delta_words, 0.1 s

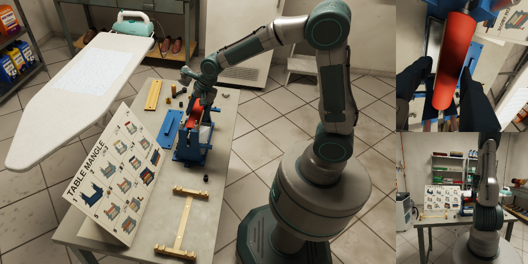R -17 746 865, -34 94 7, -92 -34 19, 60. Base. Camera 919, 1 71 71, 100 -2 0

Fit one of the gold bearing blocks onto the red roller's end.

R right 16 up 41 near 1 cw 2 tipleft 1 close 20
